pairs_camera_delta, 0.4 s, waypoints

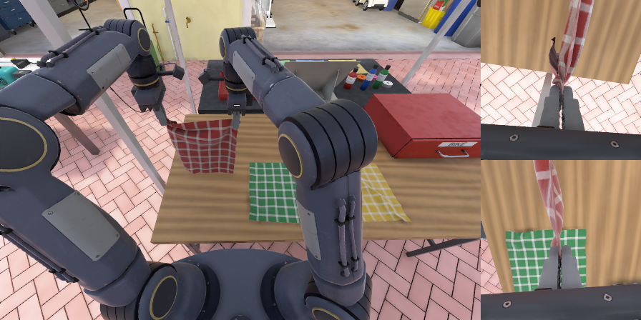R -14 -119 575, -4 62 78, -1 -78 62, 2. L -243 -125 562, 1 62 78, 9 78 -62, 3. Base. Head 0 52. Camera 693, 0 -62 -78

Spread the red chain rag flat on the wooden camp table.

R: position x=-2 y=-7 z=-9 rotation rx=+0.4 ry=+1.9 rz=-0.9 grip=-1 | L: position x=-4 y=+1 z=+2 rotation rx=+0.1 ry=+3.2 rz=+4.1 grip=-3 | base forward=+0 left=+0 turn_left=+0.0
